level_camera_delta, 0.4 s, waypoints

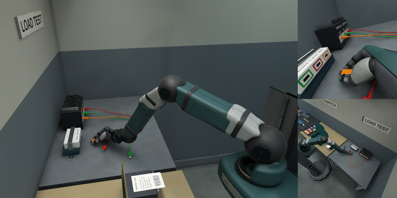R -286 692 950, -83 54 -9, -11 0 99, 5, tips 15 33 125, 16 61 126, 6 44 67. Base. Camera 705, 0 43 90, 100 0 0

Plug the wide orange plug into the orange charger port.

R500501500500500500507t500494500i500506500m500500501 B500500500
